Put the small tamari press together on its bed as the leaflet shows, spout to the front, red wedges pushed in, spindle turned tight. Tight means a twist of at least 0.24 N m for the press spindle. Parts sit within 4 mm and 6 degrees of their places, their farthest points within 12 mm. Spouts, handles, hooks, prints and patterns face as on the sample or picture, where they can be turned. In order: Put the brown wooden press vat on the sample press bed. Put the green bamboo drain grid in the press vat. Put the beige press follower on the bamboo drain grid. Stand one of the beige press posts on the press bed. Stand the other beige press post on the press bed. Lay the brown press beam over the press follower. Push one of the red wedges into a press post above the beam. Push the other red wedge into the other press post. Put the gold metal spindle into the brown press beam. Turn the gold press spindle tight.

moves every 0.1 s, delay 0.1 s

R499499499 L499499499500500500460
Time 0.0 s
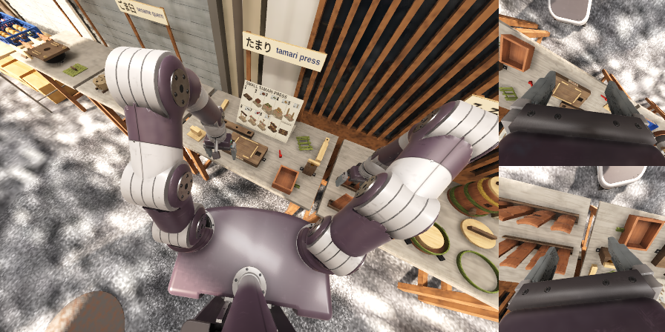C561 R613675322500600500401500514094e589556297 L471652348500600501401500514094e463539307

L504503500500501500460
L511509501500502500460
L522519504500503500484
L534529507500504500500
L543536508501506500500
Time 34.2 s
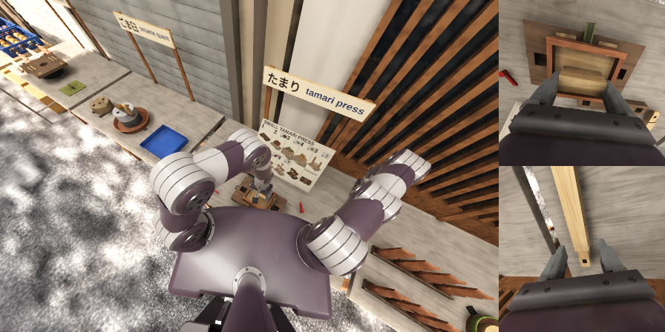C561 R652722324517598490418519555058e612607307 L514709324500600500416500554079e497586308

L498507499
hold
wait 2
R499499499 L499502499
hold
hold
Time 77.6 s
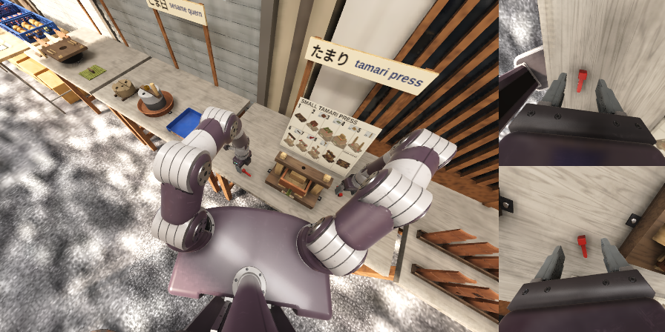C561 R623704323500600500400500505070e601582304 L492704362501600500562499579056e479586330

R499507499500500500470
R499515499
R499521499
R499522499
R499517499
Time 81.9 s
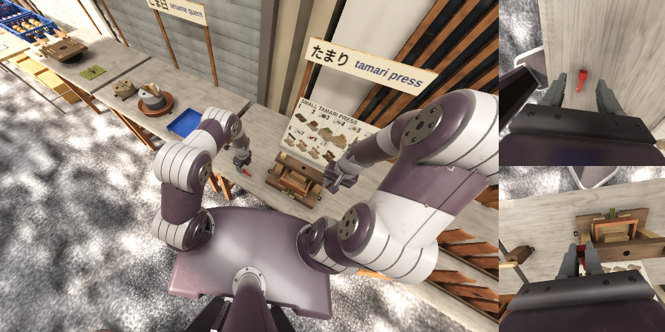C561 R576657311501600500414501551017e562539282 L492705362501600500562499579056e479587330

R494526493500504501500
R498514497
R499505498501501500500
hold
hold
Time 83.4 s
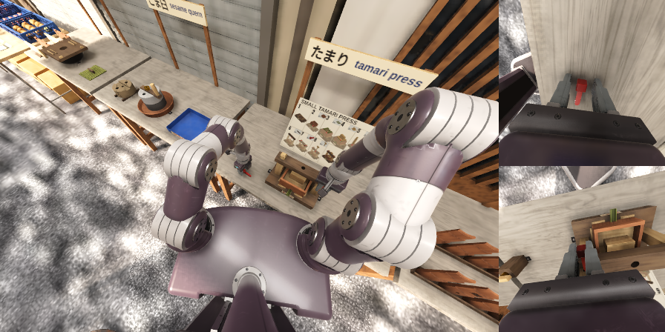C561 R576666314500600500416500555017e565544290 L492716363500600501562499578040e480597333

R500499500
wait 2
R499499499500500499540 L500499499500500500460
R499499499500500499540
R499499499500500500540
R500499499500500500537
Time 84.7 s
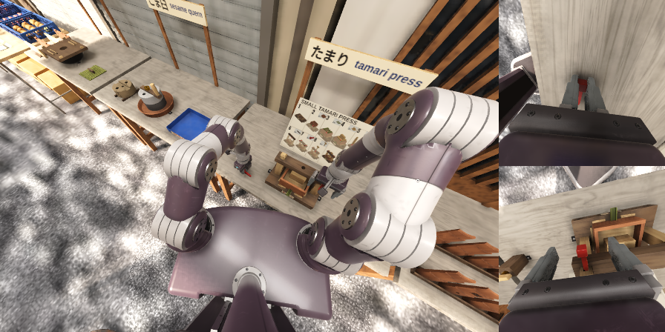C561 R576666314500600500419500559094e565544290 L492716362500600501562499578017e481597332

R506495510502535500500
R508495511502548500500
R507497511502554500500
R505498509503555500500
R503499506504554500500
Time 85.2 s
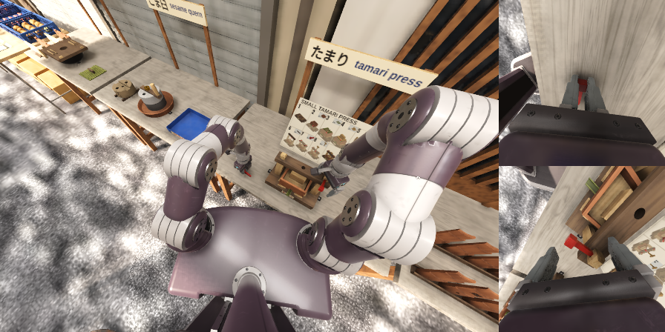C561 R580664320501600503492497600094e566544291 L492716362500600501562499578017e480597332

R501499502503551500500
R500499500503541500500
R500499499502529500500
R499499499501516501500
hold
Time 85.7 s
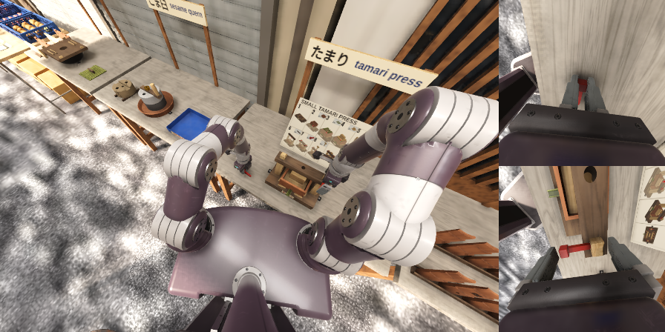C561 R581664321503600505555494583094e566544291 L492716362500600501562499578017e480597332

hold
R502499502501499499460
R505498504501499499460
R505498505501500499460
R505498507501500499460
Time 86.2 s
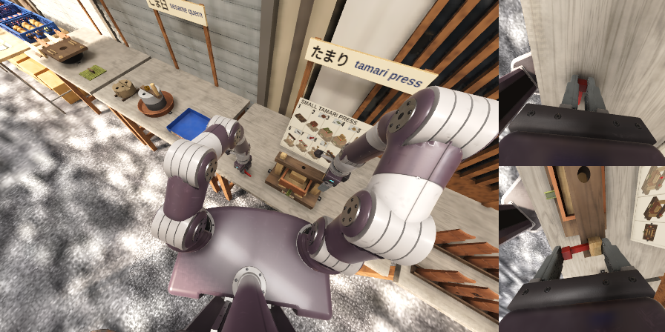C561 R582664323504600506555493583064e566545291 L492716362500600501562499578017e481597332

R504498506501500499460
R503498504501500499460
R502498503501500499460
R501499501501500499460
R500499500502500499460
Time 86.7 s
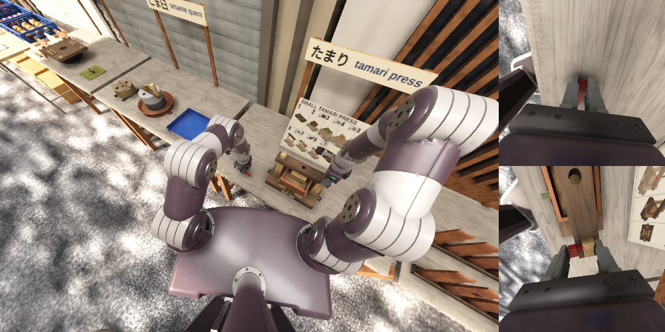C561 R583664325504600505555494583044e567545292 L492716362500600501562499578017e480597332

R500499499502500499460
R500499499501500499460
hold
hold
hold
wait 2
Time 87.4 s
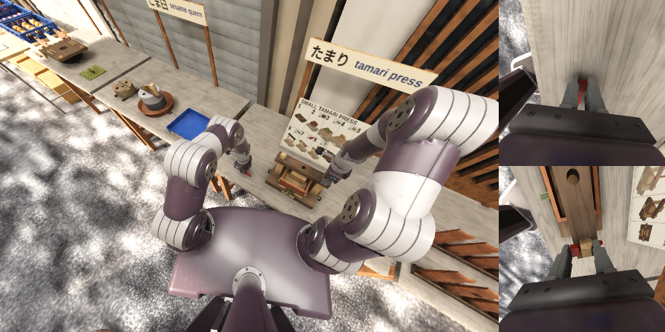C561 R583664325504600506555493583041e567545292 L492716362500600501562499578017e481597332

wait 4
R502499502
R504500505
R505500507
R505500507
R505500507
R505500507
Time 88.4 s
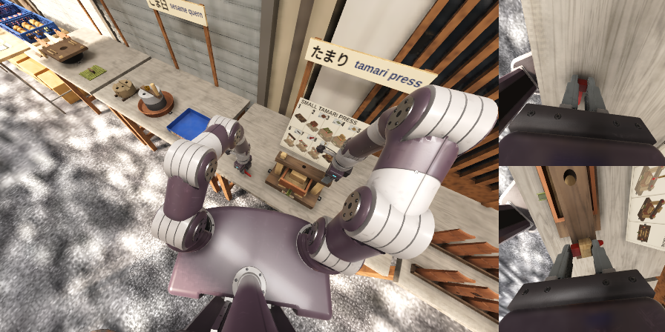C561 R585664327503600505555494583038e568546294 L492716363500600501562499578017e481597333

R505500508
R505500507
R503500504
R500500500
R497500495
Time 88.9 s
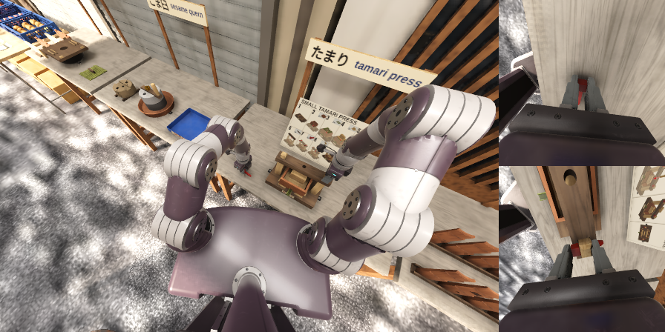C561 R585664327504600505555494583038e568546294 L492716363500600501562499578017e481597333

R495500491
R494500490
R495500491
R498500498
R501500502
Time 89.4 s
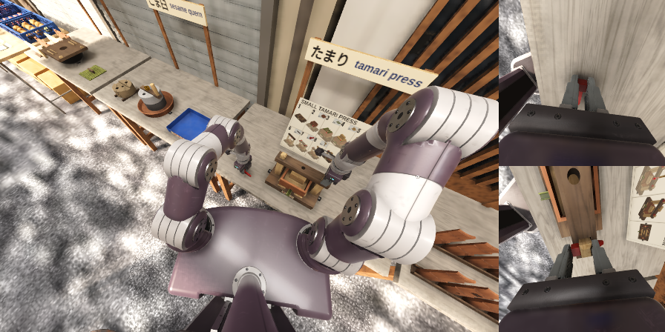C561 R583664324505600507555491583038e566545291 L492716362500600501562499578017e481597332

R502500503
hold
R500500500501500500500
hold
hold
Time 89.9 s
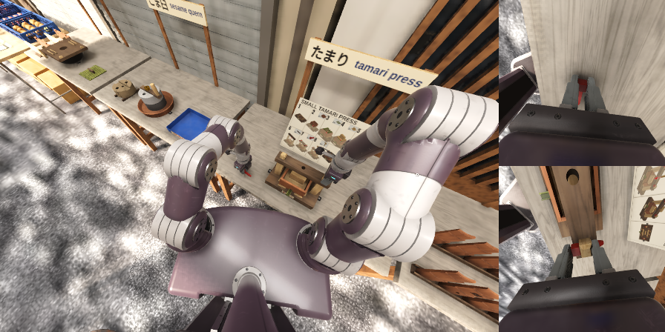C561 R583664325504600505555493583038e567545292 L492716362500600501562499578017e481597332

hold
R500499499500500500500
hold
hold
hold
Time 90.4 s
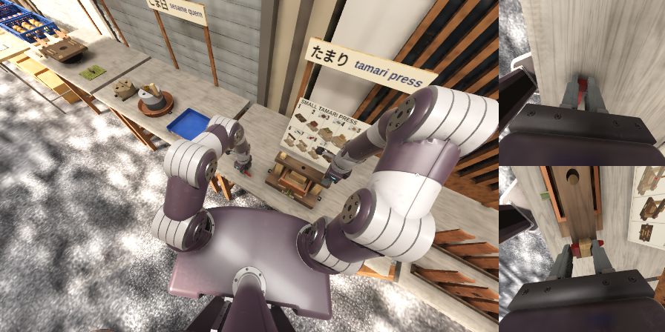C561 R583664325504600505555493583038e567545292 L492716362500600501562499578017e481597332

R499499499500500500520
hold
hold
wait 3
R500495499501500499536 L499494499
R501490499501499499500 L500488498500498500500
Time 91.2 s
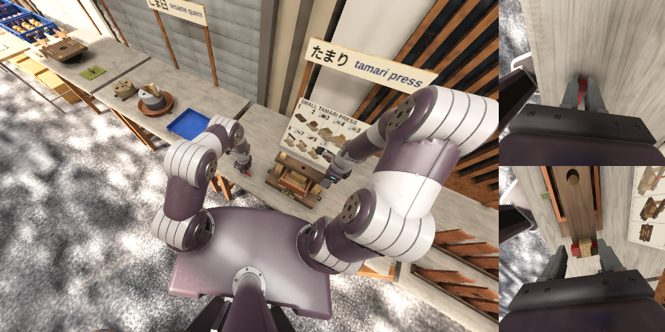C561 R583664325504600505555493583058e566545291 L492715362500600501562499578017e480596332

R507487496500495500500 L504477493500491500500
R516487492499491500500 L510467486500483500500
R530493487498483499500 L517459478500472500500
R543501482498476498500 L521455471500462500500
R551507480498472498500 L524453468499458500500
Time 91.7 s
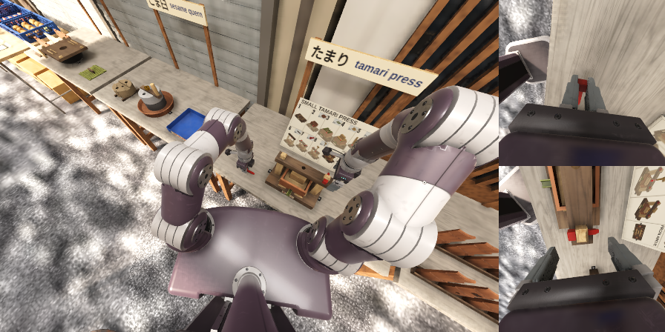C561 R593659321504600505537494593094e572543287 L497700356500600502534498594017e484579323

R554510479497469498500 L526453467499456500500
R555511478497468498500 L529454471499455500500
R555511478497468498500 L532456476499455499500
R555511478497469499500 L538459483499456499500
R555511478497469499500 L542463489499458499500
